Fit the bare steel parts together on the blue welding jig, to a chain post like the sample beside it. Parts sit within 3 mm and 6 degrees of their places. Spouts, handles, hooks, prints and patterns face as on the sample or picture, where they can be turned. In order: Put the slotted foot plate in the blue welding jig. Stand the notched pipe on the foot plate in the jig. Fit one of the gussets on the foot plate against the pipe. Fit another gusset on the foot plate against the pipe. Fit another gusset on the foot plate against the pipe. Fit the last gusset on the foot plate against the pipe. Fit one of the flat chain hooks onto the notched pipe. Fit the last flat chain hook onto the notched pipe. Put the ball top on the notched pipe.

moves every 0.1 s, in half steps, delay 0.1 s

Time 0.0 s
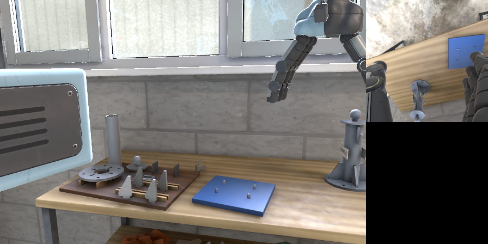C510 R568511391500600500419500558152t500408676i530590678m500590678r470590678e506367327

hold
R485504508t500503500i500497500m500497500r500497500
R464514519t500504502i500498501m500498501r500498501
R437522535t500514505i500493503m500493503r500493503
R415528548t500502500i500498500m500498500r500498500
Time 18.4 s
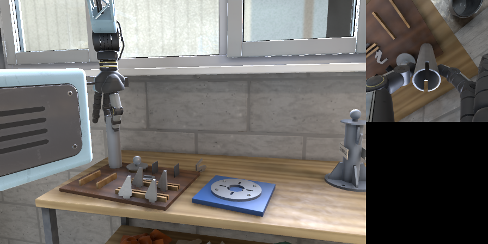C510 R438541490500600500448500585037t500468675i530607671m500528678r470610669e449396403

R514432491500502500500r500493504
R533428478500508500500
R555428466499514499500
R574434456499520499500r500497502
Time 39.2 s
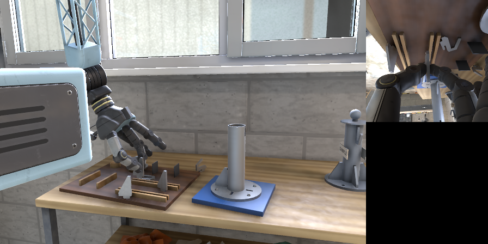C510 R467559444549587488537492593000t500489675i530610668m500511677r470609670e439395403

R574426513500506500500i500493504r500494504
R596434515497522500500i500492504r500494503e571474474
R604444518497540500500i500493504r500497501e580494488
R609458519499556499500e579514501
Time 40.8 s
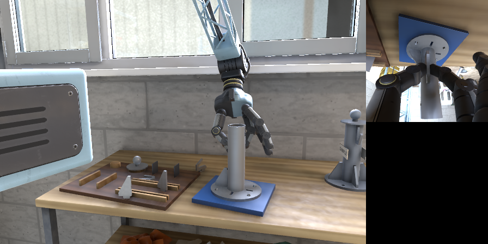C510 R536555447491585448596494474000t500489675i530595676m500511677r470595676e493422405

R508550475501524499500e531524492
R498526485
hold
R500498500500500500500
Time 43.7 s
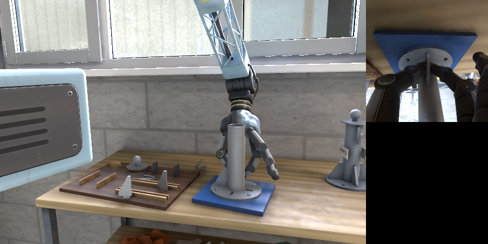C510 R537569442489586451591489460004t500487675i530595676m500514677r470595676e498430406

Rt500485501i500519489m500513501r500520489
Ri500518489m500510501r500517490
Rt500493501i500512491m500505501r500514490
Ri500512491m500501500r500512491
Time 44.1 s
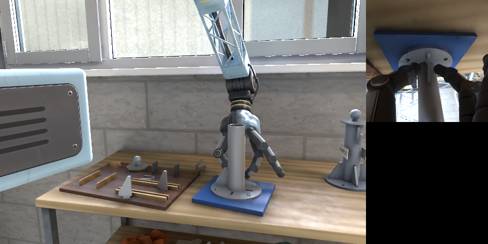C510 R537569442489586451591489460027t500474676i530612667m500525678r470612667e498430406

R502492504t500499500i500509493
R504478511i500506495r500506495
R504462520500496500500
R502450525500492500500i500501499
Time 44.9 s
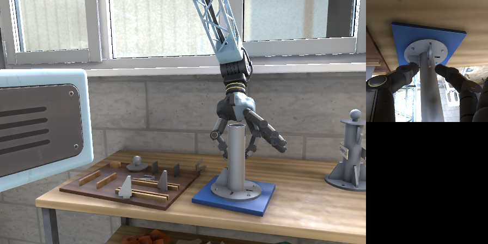C510 R535554448496586450596489473031t500472676i530623659m500526678r470624657e492421405

R419426492497432500500e420398472
R414444485499430499500
R412460481499430499500
R412472476499430501500
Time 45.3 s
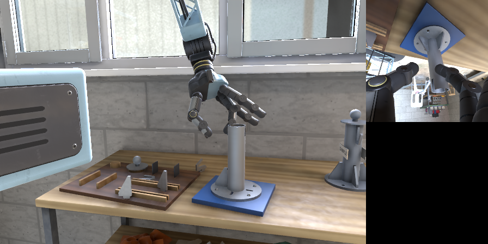C510 R520538448519587454597489520031t500472676i530623659m500526678r470625657e476400400

R409484473499432501500
R410494471499432501500
R409502470499432499500e438448464
R410510469499432499500e441456467
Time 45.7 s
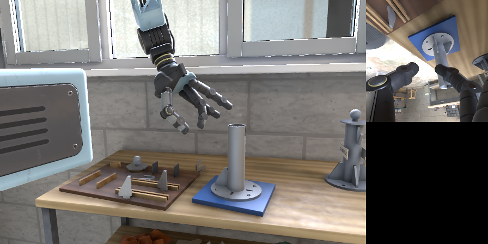C510 R502534443539586468575490565031t500472676i530623659m500526678r470625657e460385392

R407518466499430501500
R401528463499430501500
R396538461499434499500
R394550460499440499500
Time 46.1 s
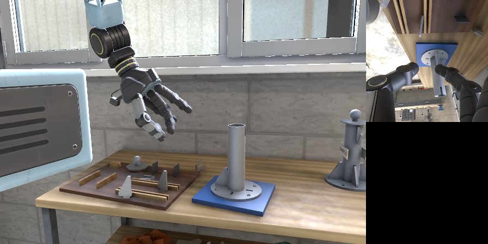C510 R483538436550586491534490594031t500472676i530623659m500526678r470625657e447377386

R396560461500456500500
R403566462499478501500
R422564471
R446558479500500500500
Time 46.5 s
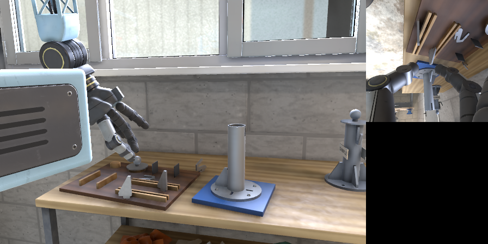C510 R461550429551586506503491600031t500472676i530623659m500526678r470625657e429380389

R469540486
R487520494
hold
hold
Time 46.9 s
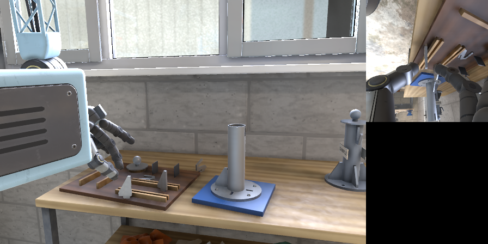C510 R453558425551586506503491600031t500472676i530623659m500526678r470625657e421386394

hold
R510514498499500501500t500503500i500502498m500497500e513510512
R520532499497500503500t500505500m500495500
R526538501
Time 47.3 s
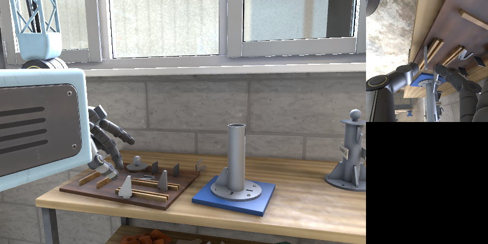C510 R454559425551586506503491600030t500472676i530623659m500526678r470625657e422387395

R521534503t500505500m500495500
R516528500t500505500m500495500
R516526500t500505500m500495500
R510516501t500505500m500495500
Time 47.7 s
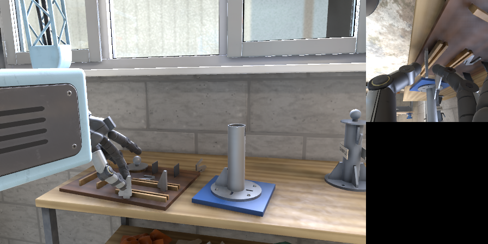C510 R458567425550587505503493600019t500478676i530622660m500520678r470625657e424393400

Rt500505500m500495500
Rt500505500m500495500
Rt500505500m500495500
Rt500505500m500495500
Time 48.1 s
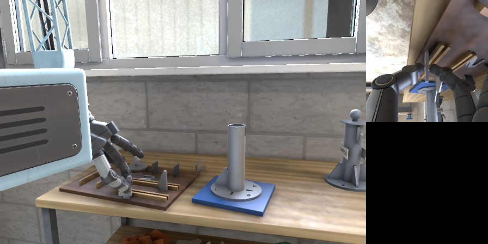C510 R460569426550587505503492600007t500483676i530622660m500514678r470625657e423395401

Rt500505500m500495500
Rt500503499m500494498r500499501
Rt500510495i500499500m500482491r500494505
Rt500517491i500496504m500472484r500493506
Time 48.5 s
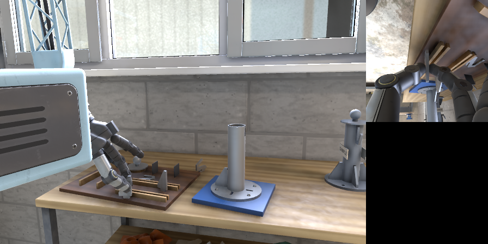C510 R460569426550587505503492600002t500486676i530622660m500511679r470625657e423395401

Rt500519490i500493506m500470483r500492506
R500496500t500520490i500493505m500470483r500492506
R500480500i500493505r500492506
R503462500500504500500t500519491i500493505r500492505
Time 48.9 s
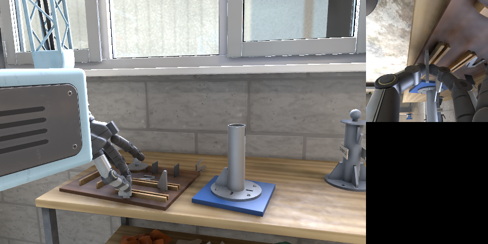C510 R460569426550587505503492600000t500488675i530615665m500510678r470616664e423395401

R514442494500514500500i500493505r500492505
R529430488499526501500i500494504r500492505
R549416484499542501500i500498501r500492505
R560408484499556501500i500501499r500492505
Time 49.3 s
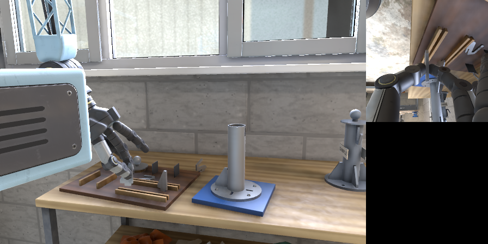C510 R462558425550587501512492599000t500488675i530607671m500510678r470607670e429386395

R568410483497564500500i500500499r500491504
R570418484497568500500i500497502r500494503e580466458
R570428487497570500500i500495503r500495502e573478469
R572434489497570500500i500494503e565486475
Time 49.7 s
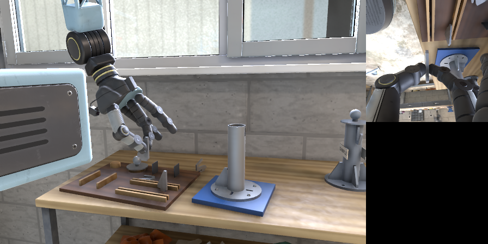C510 R475540421545587480552493585000t500488675i530605671m500510678r470597675e445376385

R572442489497568500500i500498501e558492482
R572448491497568500500i500498501
R575454491497568500500i500497501
R575460491499568499500i500498501
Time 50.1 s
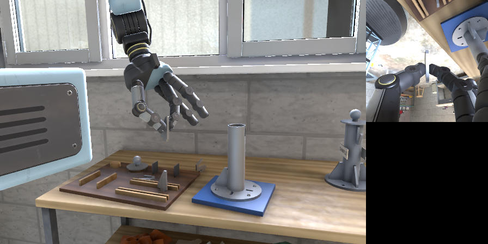C510 R491526418528587458589494545000t500488675i530601674m500510678r470595676e460373379

R576464493499568499500
R576468493499568501500i500497501
R579476492499568501500i500498501
R580482494497566500500
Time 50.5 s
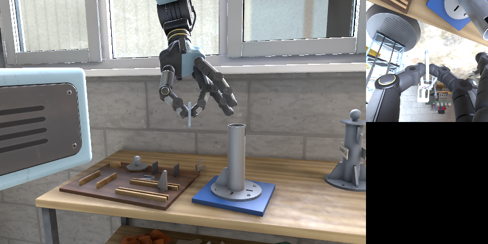C510 R504520416508586450600494504000t500488675i530599675m500510678r470595676e469375379

R581488497499566499500i500498501
R582496498500566500500
R583504496500568500500e575536497
R582512498499568501500
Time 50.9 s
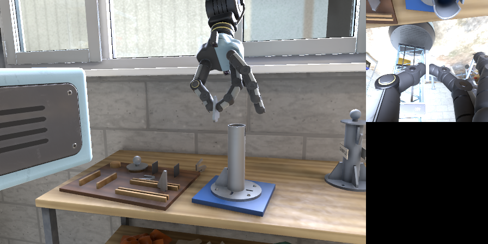C510 R520517416483586452590493457000t500488675i530596676m500510678r470595676e481380379

R579522501499566501500
R577532504500566500500
R571546507500566500500
R567556509501568501500
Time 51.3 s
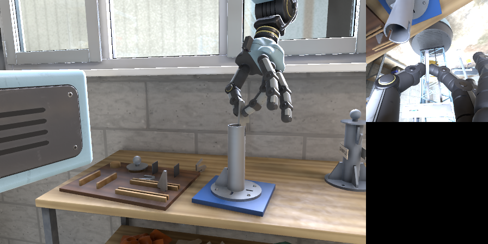C510 R538523416460585466555493417000t500488675i530595677m500510678r470595676e500392380

R556570512503568500500
R543582514501568499500
R524594521501566499500
R509602526501566499500
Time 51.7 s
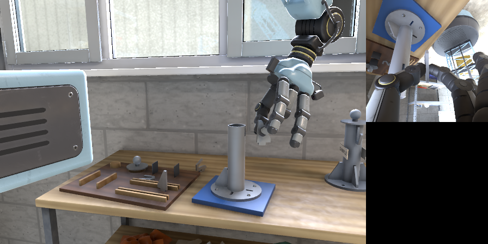C510 R548535419449585486515493401000t500488675i530595677m500510678r470595676e510401380

R489602528501562499500
R473596527501554499500
R466578520501538499500
R470554516501524499500
